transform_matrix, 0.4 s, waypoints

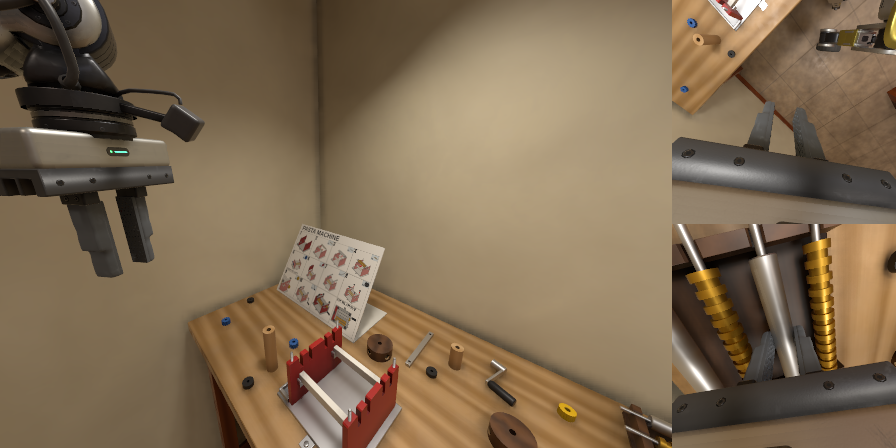R 326 -611 878, -17 17 -97, -68 69 24, 24. L 359 215 1268, 0 0 -100, -98 18 -1, 24. Base. Head -2 15. Camera 133 -3 1365, 96 -3 -26, -3 -100 0
right matrix: -0.713 -0.679 -0.171 0.326 -0.701 0.694 0.167 -0.611 0.005 0.239 -0.971 0.878; gripper: 0.024
left matrix: -0.177 -0.984 0.005 0.359 -0.984 0.177 -0.003 0.215 0.003 -0.005 -1.000 1.268; gripper: 0.024
base: 0.000 0.000 0.000
head: -0.027 0.267

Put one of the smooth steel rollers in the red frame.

right matrix: -0.713 -0.680 -0.171 0.327 -0.701 0.694 0.167 -0.612 0.005 0.239 -0.971 0.894; gripper: 0.000
left matrix: -0.177 -0.984 0.005 0.359 -0.984 0.177 -0.004 0.215 0.003 -0.005 -1.000 1.268
